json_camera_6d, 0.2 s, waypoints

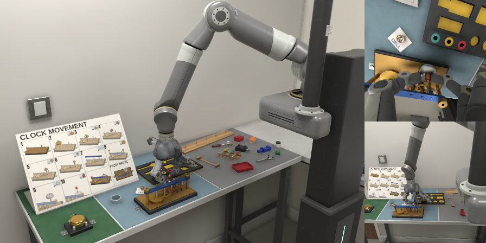R -58 228 1372, 2 93 36, 67 -28 68, 19, tips 0 -20 158, 30 125 157, 0 22 160, -30 125 157. Camera 1599, 0 -94 -34
{"arm": {"position": [-0.058, 0.228, 1.372], "rotation": [-0.739, -0.230, 0.634, 0.674, -0.280, 0.684], "gripper": 0.019, "thumb": [0.000, -0.020, 0.158], "index": [0.030, 0.125, 0.157], "middle": [0.000, 0.022, 0.160], "ring": [-0.030, 0.125, 0.157]}}

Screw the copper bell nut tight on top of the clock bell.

{"arm": {"position": [-0.051, 0.234, 1.357], "rotation": [-0.739, -0.229, 0.634, 0.673, -0.279, 0.685], "gripper": 0.017, "thumb": [0.000, -0.021, 0.158], "index": [0.030, 0.125, 0.157], "middle": [0.000, 0.019, 0.160], "ring": [-0.030, 0.124, 0.157]}}
